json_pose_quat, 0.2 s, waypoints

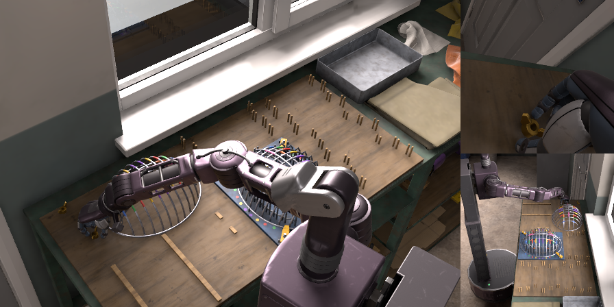R 643 0 25, 0 0 -100, 87 50 0, 16, tips 13 19 104, 13 60 106, 5 36 62, -8 34 56, -18 33 50. Base. Camera -122 525 1269, 38 -57 -73, -81 -59 3
{"arm": {"position": [0.643, 0.000, 0.025], "rotation": [0.000, -0.502, -0.865, 0.000], "gripper": 0.016, "thumb": [0.013, 0.019, 0.104], "index": [0.013, 0.060, 0.106], "middle": [0.005, 0.036, 0.062], "ring": [-0.008, 0.034, 0.056], "little": [-0.018, 0.033, 0.050]}, "base": [0.000, 0.000, 0.000]}

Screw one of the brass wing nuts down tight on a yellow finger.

{"arm": {"gripper": 0.009, "thumb": [0.013, 0.023, 0.104], "index": [0.013, 0.054, 0.105], "little": [-0.017, 0.033, 0.050]}}
